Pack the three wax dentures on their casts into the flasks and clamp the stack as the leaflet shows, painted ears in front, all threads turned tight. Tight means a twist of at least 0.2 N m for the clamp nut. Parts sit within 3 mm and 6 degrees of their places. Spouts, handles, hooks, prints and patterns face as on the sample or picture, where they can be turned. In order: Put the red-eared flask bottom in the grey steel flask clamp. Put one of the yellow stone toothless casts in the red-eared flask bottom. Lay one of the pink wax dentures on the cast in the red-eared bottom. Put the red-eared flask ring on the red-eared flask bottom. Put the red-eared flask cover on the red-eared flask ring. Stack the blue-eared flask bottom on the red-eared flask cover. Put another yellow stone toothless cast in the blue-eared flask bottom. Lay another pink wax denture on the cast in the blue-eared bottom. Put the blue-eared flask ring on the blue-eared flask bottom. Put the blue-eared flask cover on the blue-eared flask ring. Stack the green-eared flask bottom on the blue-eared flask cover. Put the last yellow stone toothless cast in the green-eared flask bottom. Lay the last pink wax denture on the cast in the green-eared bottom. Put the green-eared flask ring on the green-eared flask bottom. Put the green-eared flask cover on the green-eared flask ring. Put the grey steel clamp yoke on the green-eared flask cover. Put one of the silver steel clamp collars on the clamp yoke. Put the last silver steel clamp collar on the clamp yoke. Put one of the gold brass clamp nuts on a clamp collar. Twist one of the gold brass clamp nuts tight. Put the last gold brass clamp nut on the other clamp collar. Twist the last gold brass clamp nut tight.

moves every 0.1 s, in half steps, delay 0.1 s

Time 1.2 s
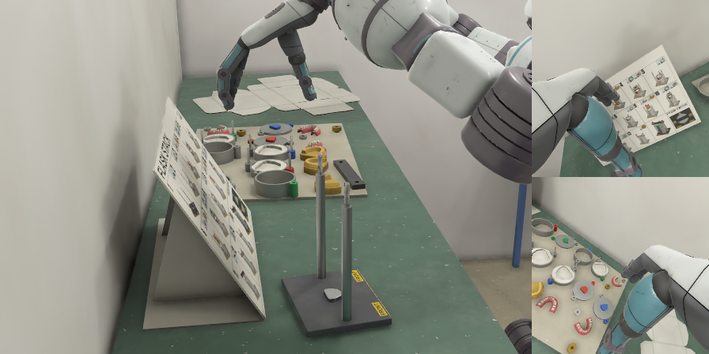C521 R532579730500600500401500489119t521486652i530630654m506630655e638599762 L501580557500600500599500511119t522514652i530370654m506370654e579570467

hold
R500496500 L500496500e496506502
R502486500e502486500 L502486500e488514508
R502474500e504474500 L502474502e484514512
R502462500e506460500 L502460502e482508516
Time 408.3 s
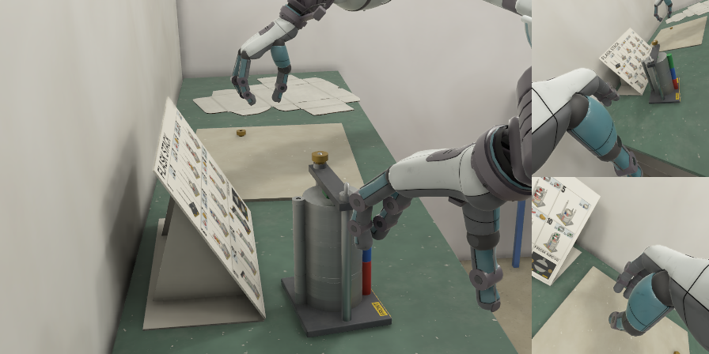C521 R496602645500600500400500491036t521530653i534586654m509586654e614543715 L541590420497597523568519429119t522514652i530370654m506370654e669548378

R478524607500496500500
R478522607500496500500
R480524606500496502500e525512506
R480526606500496502500
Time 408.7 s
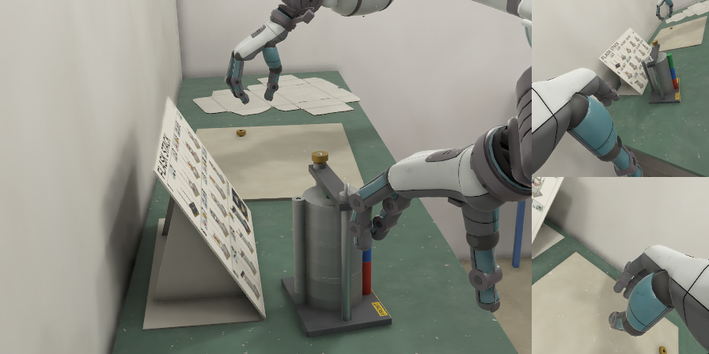C521 R492608668500600500401500488036t521530653i534586654m509586654e621549718 L541590420497597523568519429119t522514652i530370654m506370654e669548378

R478524607500496500500
R478526607502496500500
R476524607502496502500
R478524607500496500500
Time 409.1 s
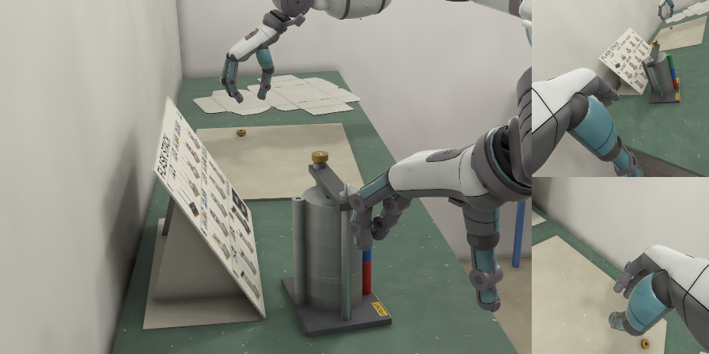C521 R487613691500600500401500484036t521530653i534586654m509586654e624551719 L541590420497597523568519429119t522514652i530370654m506370654e669548378

R478524607500496500500e486500497
R478526607e480496496
R480530604502498502500e473498495
R480534600e469500491
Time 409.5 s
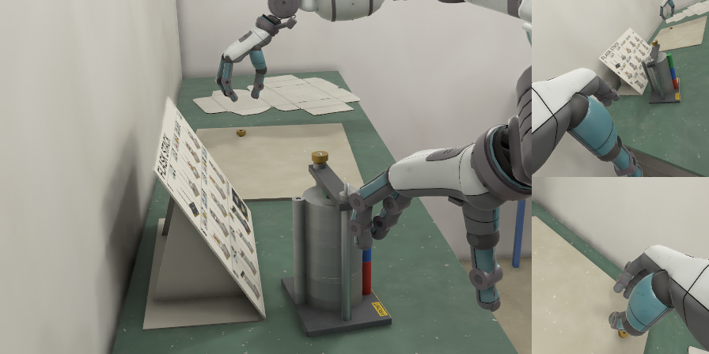C521 R483618713500600500402500482036t521530653i534586654m509586654e621551718 L541590420497597522568519429119t522514652i530370654m506370654e669547378

R483542588502498500500
R485548572
R492546541
R498534516
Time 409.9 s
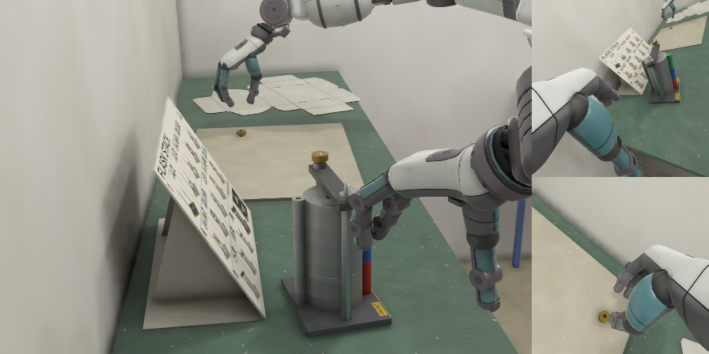C521 R480628731500600500402500480035t521530653i534586654m509586654e613552715 L541590420497597522568519429119t522514652i530370654m506370654e669548378

R500518502
hold
hold
hold
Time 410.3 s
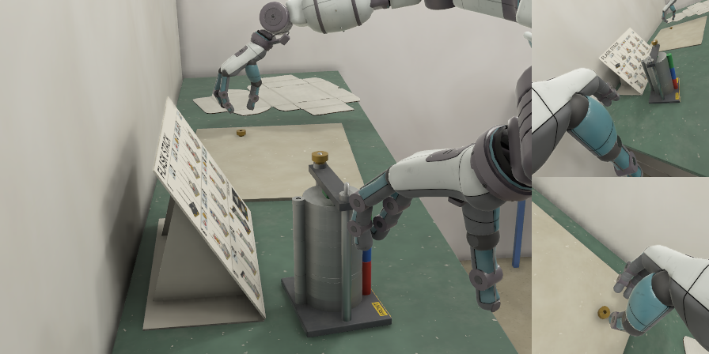C521 R480631731500600501402500481035t521530653i534586654m509586654e612553715 L542590420497597522568519429119t522514652i530370654m506370654e669548378

R500510500
R500522498
R498542498
R498556498e489510495
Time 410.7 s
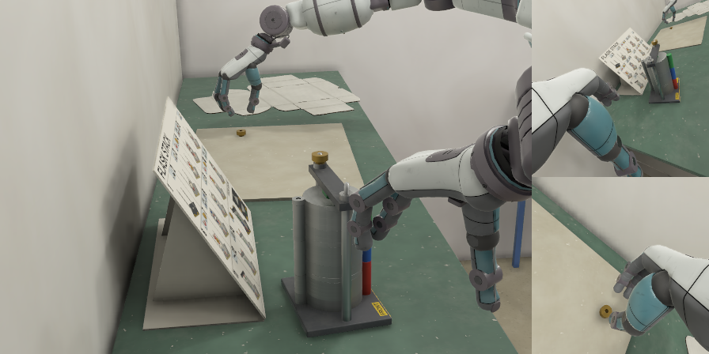C521 R480634731500600501402500481035t521530653i534586654m509586654e612554715 L541590420497597522568519429119t522514652i530370654m506370654e669548378

R500562498e487512495
R500554498e487512495 Le500496500
R500538500e491508495
R500524500
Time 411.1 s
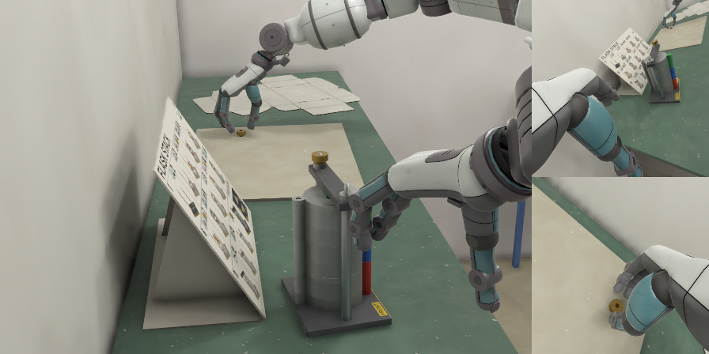C521 R479646731500600501402500481035t521530653i534586654m509586654e609557714 L541590420497597522568519429119t522514652i530370654m506370654e669548378

R502514500
hold
hold
Rt500503500m500499500
Rt500500501
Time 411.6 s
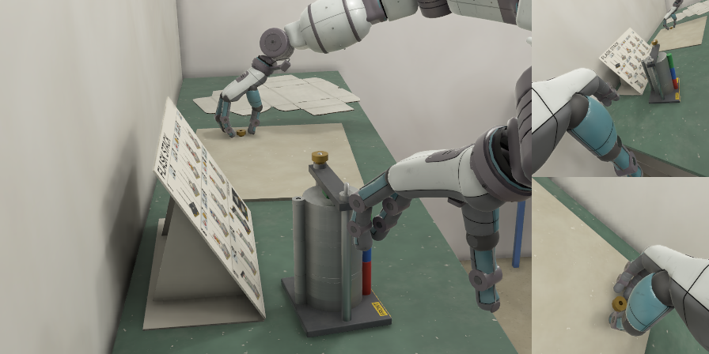C521 R480648731500600501402500481035t521531653i534586654m509586654e608557713 L541590420497597523568519429119t522514652i530370654m506370654e669547378

Rt500503500i500497500m500496500
R498498500t500504500m500496500
Rt500505500i500497501m500496501
Rt500504500i500497500m500496500
Rt500504500i500496500m500495500
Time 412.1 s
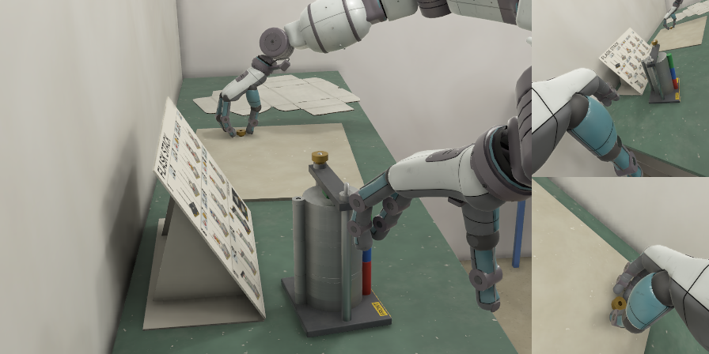C521 R479648731500600501402500481027t521535653i534583654m509582654e608557713 L541590420497597523568519429119t522514652i530370654m506370654e669547378

Rt500504500i500495500m500495500
Rt500501500i500496500m500495500
Rt500499500i500495500m500501500
Ri500495500
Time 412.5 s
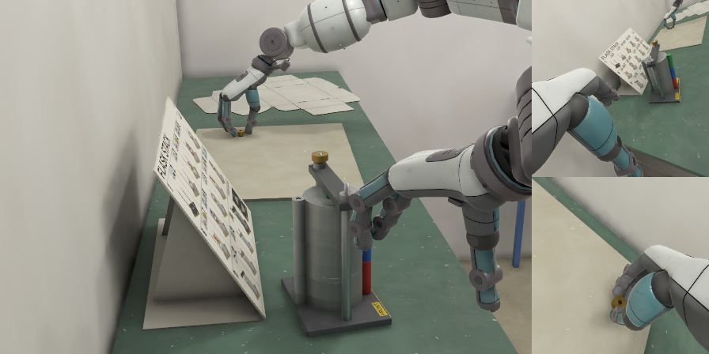C521 R479648731500600501402500481020t522538654i534578655m509577655e608557713 L541590420497597523568519429119t522514652i530370654m506370654e669547378

Rt500502499i499500500m500498499
Rt500507498i499499499m500495498
Rt501510498i499498499m499494499
Rt501510498i500496499m499495499
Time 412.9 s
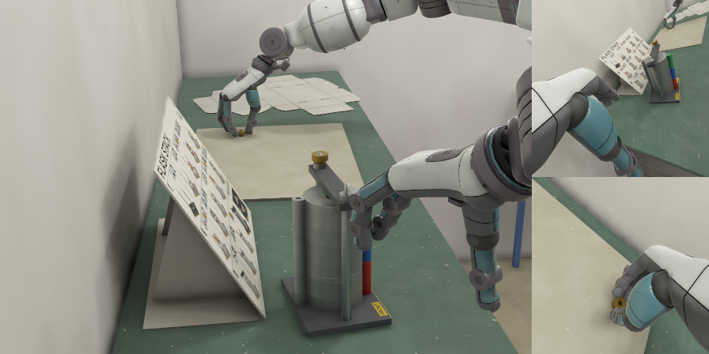C521 R479648731500600501402500481019t522537653i533577655m509577654e608557713 L541590420497597523568519429119t522514652i530370654m506370654e669547378

Rt500510498m500495498
R500492500m500495498
R500484500
R500466500
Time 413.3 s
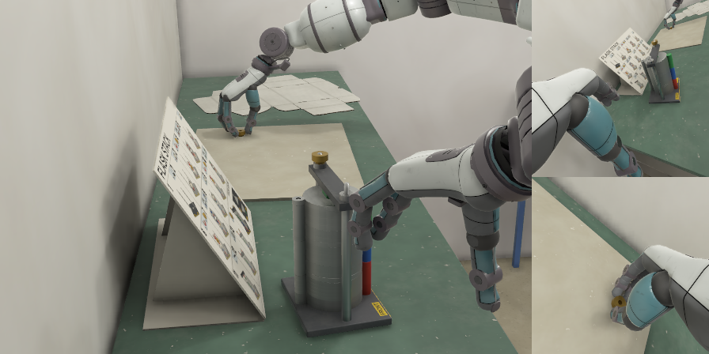C521 R479648731500600501402500481017t522539653i534576655m509576655e608557713 L541590420497597523568519429119t522514652i530370654m506370654e669547378

R500456500
R500458502
R502470500
hold
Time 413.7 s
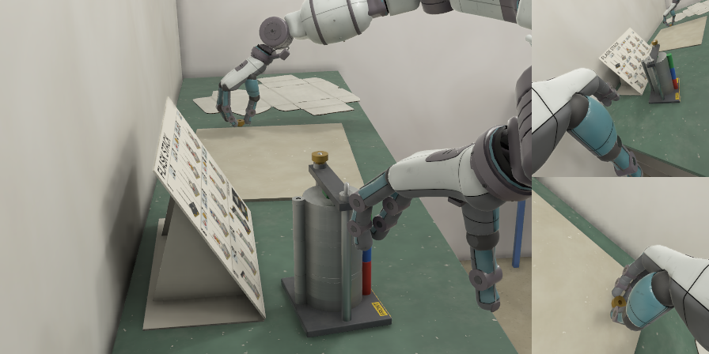C521 R479640731500600501402500481017t522539653i534576655m509576655e610555714 L541590420497597523568519429119t522514652i530370654m506370654e669547378

R500496500
hold
hold
R500486498
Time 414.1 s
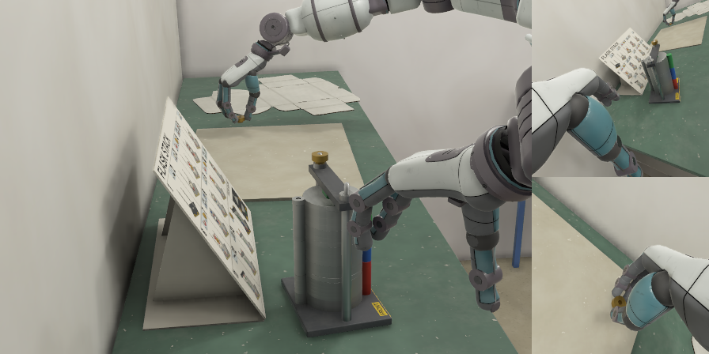C521 R480638731500600501402500481017t522539653i534576655m509576655e610555715 L541590420497597523568519429119t522514652i530370654m506370654e669547378

R501470494
R505452473500498500500
R511442447500496500500
R516444420500492500500e533484513
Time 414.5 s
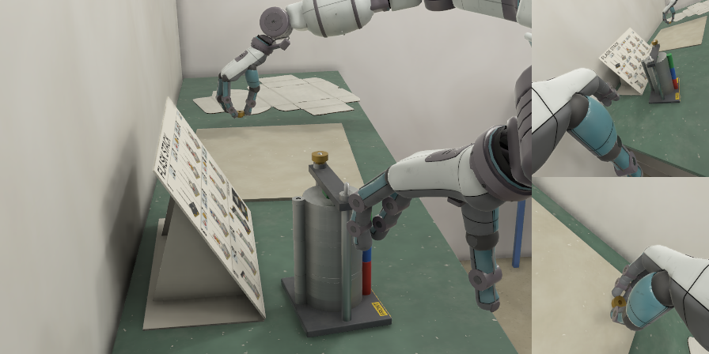C521 R480633729500600501402500480017t522539653i534576655m509576655e613554715 L541590420497597523568519429119t522514652i530370654m506370654e669547378

R519454404500488500500t500510497i499495498m500494497e531488511
R522466393500484500500t500512497i499494498m500493497e525494510
R521472391498480500500t501513496i499494498e519498508
R521474389498476498500e510496503
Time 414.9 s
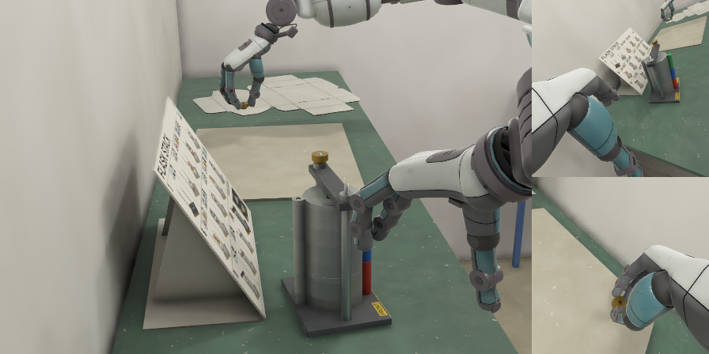C521 R484623710499600502404500472016t521539653i534576654m509576654e620552717 L542590420497597523568519429119t522514652i530370654m506370654e669548378

R521476389498472498500e502496498
R521476389498468498500e496492498
R523478389498466498500e490494497
R521476389498466500500e485490493
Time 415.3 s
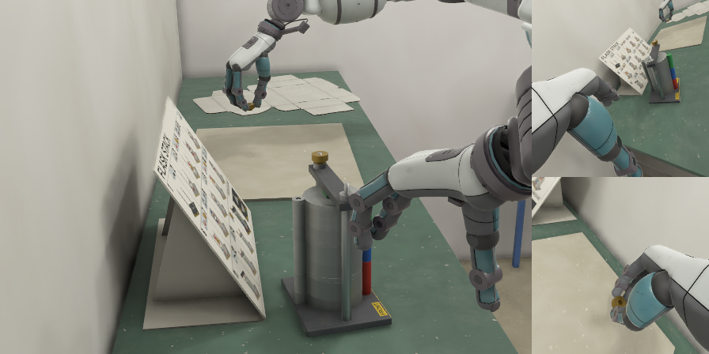C521 R488617686499600501411500454016t522539653i534576654m509576654e621551718 L541590420497597522568519429119t522514652i530370654m506370654e669547378

R521478391498466500500e479486492
R521474389498466498500
R521478389498464498500
R521478389498464498500
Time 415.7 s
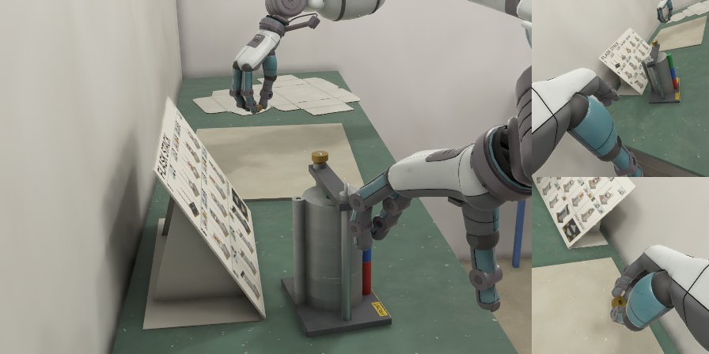C521 R493612663499600501425500434016t522539653i534576654m509576654e617548717 L541590420497597522568519429119t522514652i530370654m506370654e669548378

R521478389500466498500e462478484
R521476389500466498500
R521474387498466500500
R521476387498466500500e449478475
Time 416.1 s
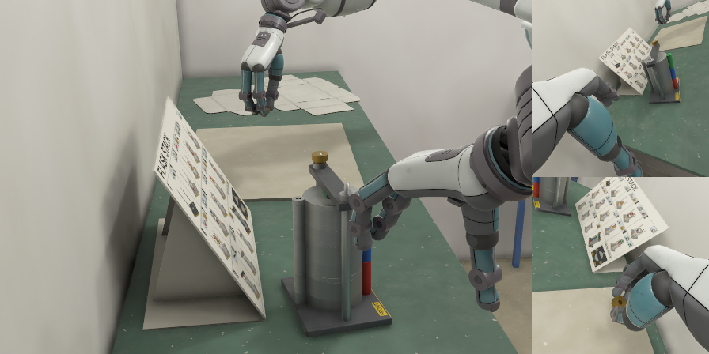C521 R497607640499600502444501417016t522539653i534576654m509576654e609544713 L541590420497597522568519429119t522514652i530370654m506370654e669548378

R522478391498466498500e443476469
R521476391498466498500e443476467
R521478391498466498500e440478464
R521474389500466500500e438480460
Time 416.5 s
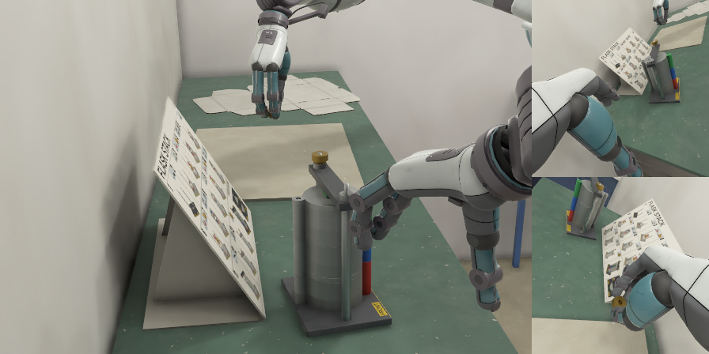C521 R502602616499600501466500406016t522539653i534576654m509576654e598540707 L541590420497597522568519429119t522514652i530370654m506370654e669547378

R521476389500466500500e435476454
R521476391498466500500e433478448
R520474392498468500500e434478446
R521478391500468498500e432482440
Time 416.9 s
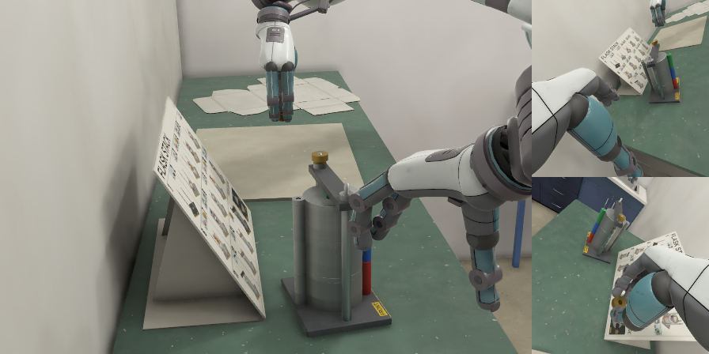C521 R506597593498600501491500400016t522539653i534576654m509576654e585534698 L541590420497597522568519429119t522514652i530370654m506370654e669548378

R521478391500466498500e431480434
R521476389498466500500e433482430
R521474389498466500500e434484426
R523478391500468498500e434486418
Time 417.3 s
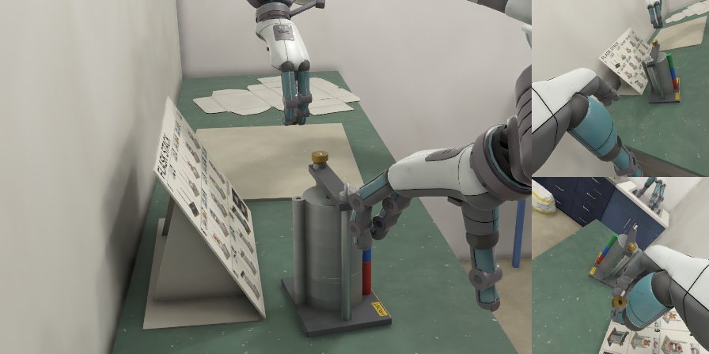C521 R511592570498600500515500401016t522539653i534576654m509576654e570530684 L541590420497597522568519429119t522514652i530370654m506370654e669548378

R521476391500468500500e435488412
R521478389498466500500e439490410
R521480389498466500500e440492401
R521482389500470500500e446494401
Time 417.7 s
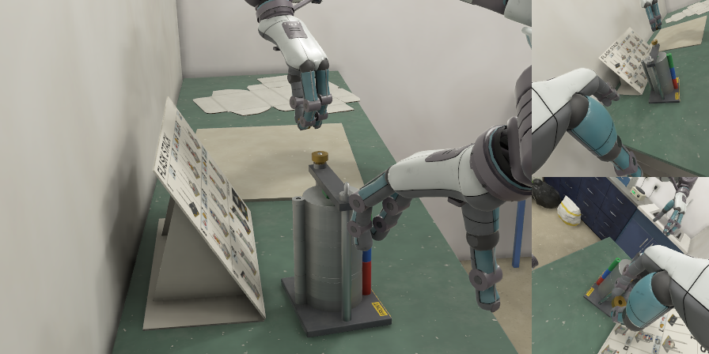C521 R515587546499600500539500408016t522539653i534576654m509576654e556527666 L541590420497597522568518429119t522514652i530370654m506370654e669548378

R523486389500472500500e450498396
R521488389500476500500e458494398
R521488389498478500500e464492395
R523496389498482500500e468498395
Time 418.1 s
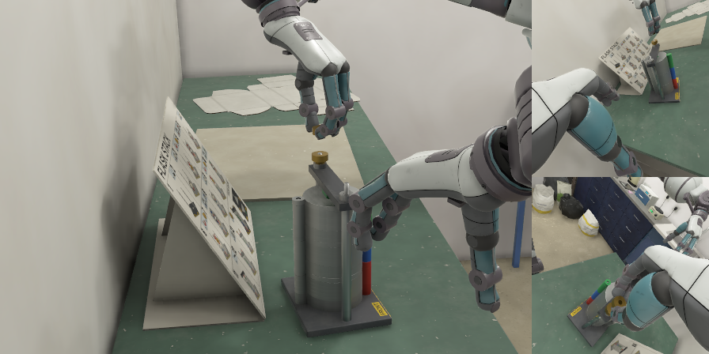C521 R520583522499600500558500418016t522539653i534576654m509576654e546526643 L541590420497597522568518429119t522514652i530370654m506370654e669548378

R523502389500488500500e474500398
R520506396500492502500e478504404
R517518412498494500500e484510421
R512524443498498500500
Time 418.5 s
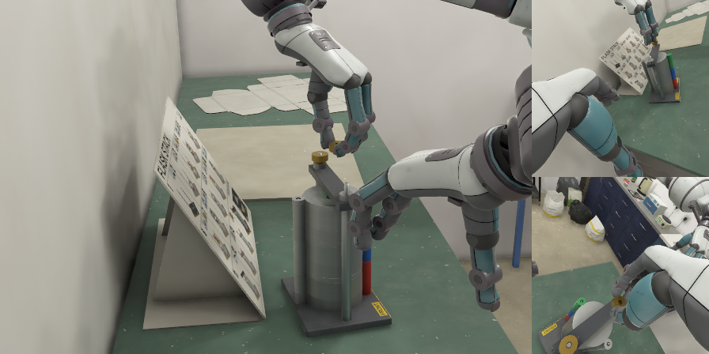C521 R525583499499600500566501425016t522539653i534576654m509576654e540525621 L541590420497597522568518429119t522514652i530370654m506370654e669547378

R505524473
R501514492
hold
hold
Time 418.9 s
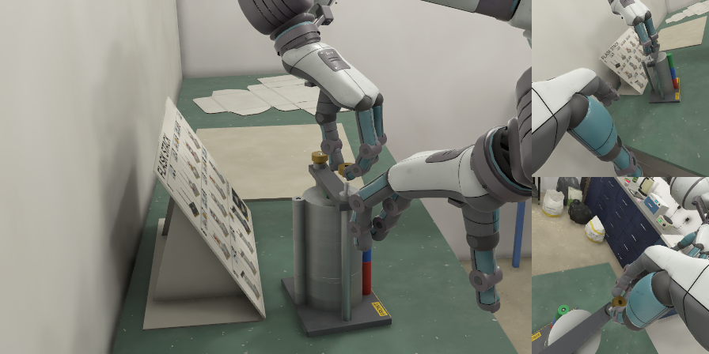C521 R526588491499600500567500425016t522539653i534576654m509576654e538527614 L541590420497597523568519429119t522514652i530370654m506370654e669548378

hold
R498504500498500500500
R496510502496500500500
R496514502
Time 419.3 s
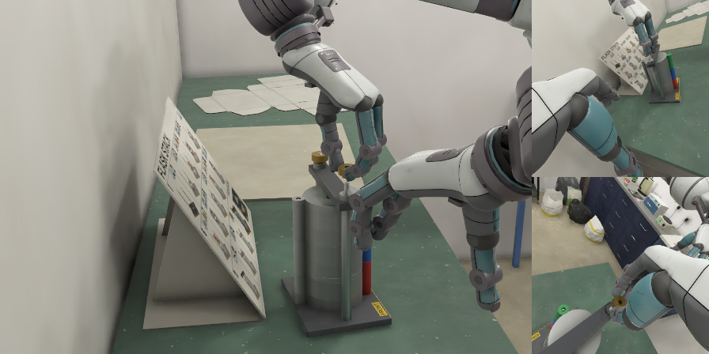C521 R526588491499600499566500425016t522539653i534576654m509576654e538528614 L541590420497597523568519429119t522514652i530370654m506370654e669548378

R500514502
R502514500
R502514498
R500514500e498502498
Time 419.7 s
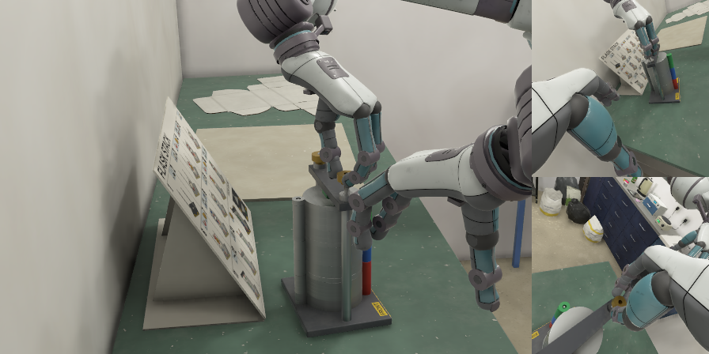C521 R526591491499600497566499425016t522540653i534576654m509576654e538530615 L541590420497597522568519429119t522514652i530370654m506370654e669548378

R498510500e500498498
R500506500
hold
hold
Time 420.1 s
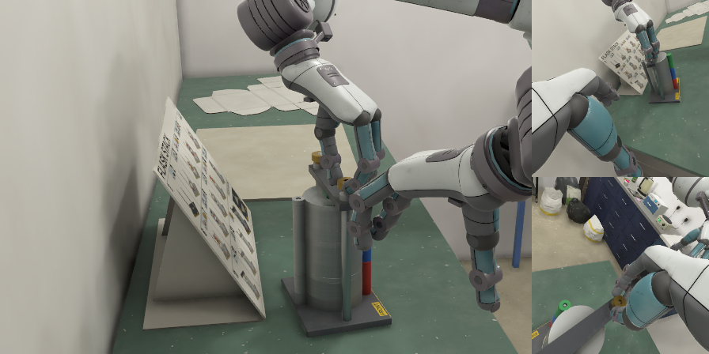C521 R526593491499600498566499425016t522540653i534576654m509576654e537531615 L541590420497597523568519429119t522514652i530370654m506370654e669548378

hold
R500502500500520498500t500514496i498492497m499491496
R500502502500542498500t500515496e513464533
R500500502502566500500
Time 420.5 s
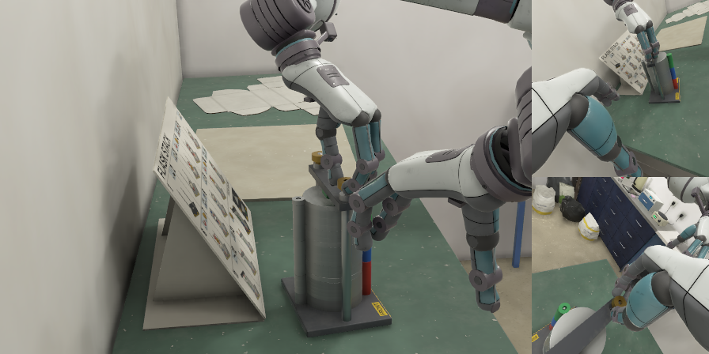C521 R526593491500600498559498419016t521539653i534575654m509575654e538530616 L541590420497597523568519429119t522514652i530370654m506370654e669548378

R502500502502582500500t501515496e538402538
R502500502498582500500e548382521
R502500502498572500500t502515496
R502500502500564500500
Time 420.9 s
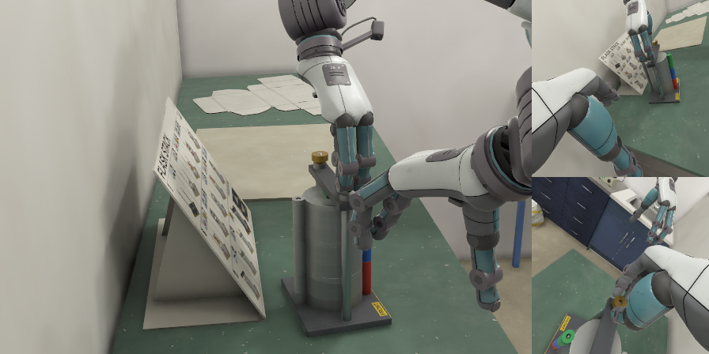C521 R526593491499600499509499400015t520540653i533576654m509576654e545511622 L541590420497597523568519429119t522514652i530370654m506370654e669548378

R502500502500558500500e570374451
R502500500500554500500e573384441
R502500502500552502500e577392426
R502500502500550502500e587392407
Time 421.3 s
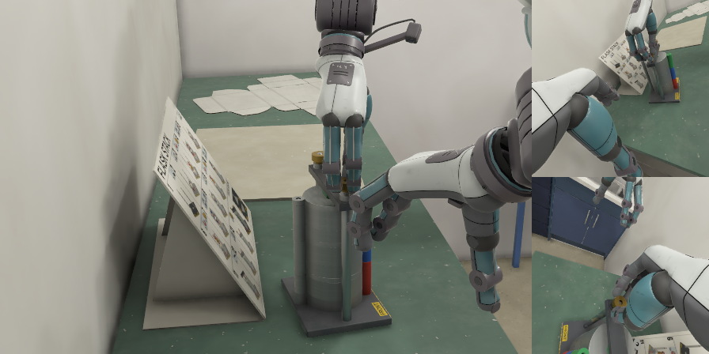C521 R526593490500600500468499405015t520540653i533576654m508576654e558486614 L541590420497597523568519429119t522514652i530370654m506370654e669548378

R502500502500548500500e596400394
R502500502500544500500e582426410
R502500502502542502500e549460443
R502500504502542502500e525482467
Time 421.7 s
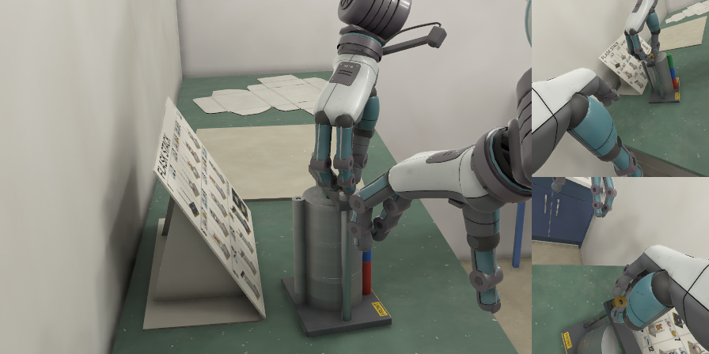C521 R527593490500600500439499421015t520540653i533576654m508576654e575468596 L542590420497597523568519429119t522514652i530370654m506370654e669548378

R500500502500542500500e510494481
R502500502500550500500e489510493
R502500500502572502500e464532500
R500500500502590502500e441556494
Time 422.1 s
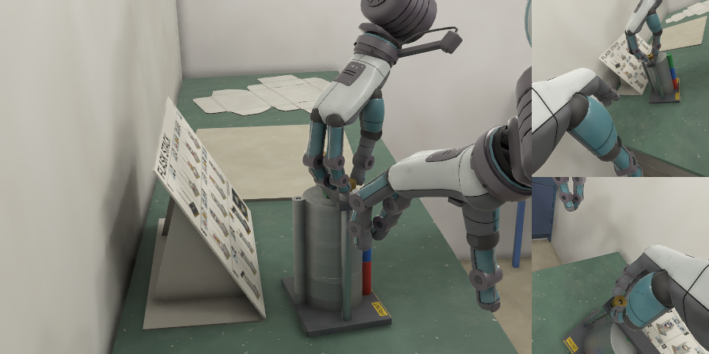C521 R527593490500600500415500447015t521541653i534577654m509576654e576467592 L541590420497597523568519429119t522514652i530370654m506370654e669547378

R500500498500596500500e430574483
R500500498500596500500e423590471
R502500496502598502500e418608462
R500500496502600502500e415628456
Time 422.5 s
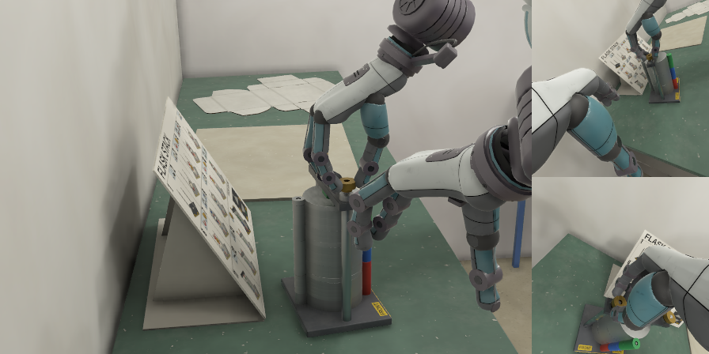C521 R527593490500600499401501513015t521540653i534576654m509576654e562481589 L541590420497597522568519429119t522514652i530370654m506370654e669548378

R500500496502602500500e419646454
R500500496502600500500e431652451
R498500498502598500500e458618444
R498500498502594500500
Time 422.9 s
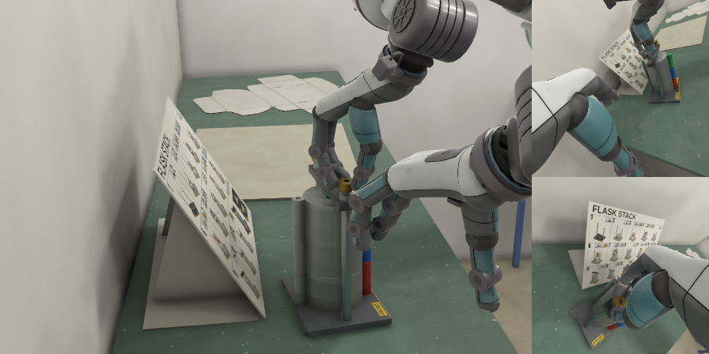C521 R527593490501600499435501576015t521540653i534576654m508576654e546510581 L541590420497597522568518429119t522514652i530370654m506370654e669548378

R500500498502576500500
R500500498502556500500
R500498498502530500500e504504481
hold
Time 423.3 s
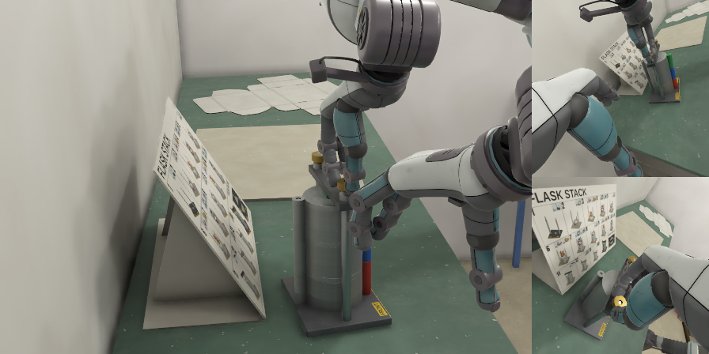C521 R526593490501600499479501598015t521540653i533576654m508576654e544521572 L541590420497597522568519429119t522514652i530370654m506370654e669547378

hold
hold
R500500498t501507498i499496499m500496498
R500500498500498500500t500499500i499500500m500499500
Ri500501500m500501500
